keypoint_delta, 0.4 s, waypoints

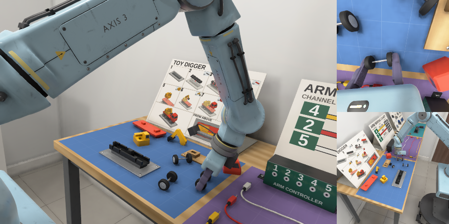R 129 355 588, -30 94 14, 42 0 91, 53. Camera 372, 2 30 95, 100 -7 0

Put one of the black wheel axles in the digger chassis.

R501480500502500509494500491
